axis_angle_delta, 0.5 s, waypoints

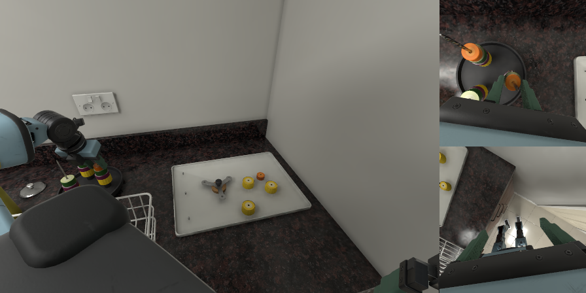R 258 -111 286, 19 0 -98, 0 -100 0, 110. L 268 703 117, 31 20 -93, 54 -84 0, 35. Base. Head 35 34. Camera 79 51 553, 68 47 -56, 57 -82 0

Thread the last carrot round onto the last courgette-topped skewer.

right position: 0.0 0.0 0.0
left position: -0.1 0.1 1.9; rotation: -0.55 0.83 0.01 0.5; gripper: 4.6
base: 0.0 0.0 0.0
head: -0.1 0.0
